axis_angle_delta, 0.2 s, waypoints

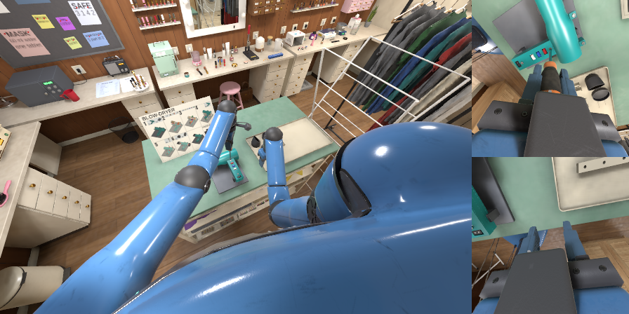R 441 -370 122, 0 0 -100, 0 -100 0, 42. L 561 -210 225, 0 0 -100, 80 -60 0, 30. Base. Camera 95 -30 860, 50 -23 -83, -42 -91 0

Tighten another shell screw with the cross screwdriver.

right position: 0.0 0.0 0.0
left position: -0.1 -0.1 -0.4; rotation: 0.00 0.00 1.00 20.7; gripper: 0.0
base: 0.0 0.0 0.0
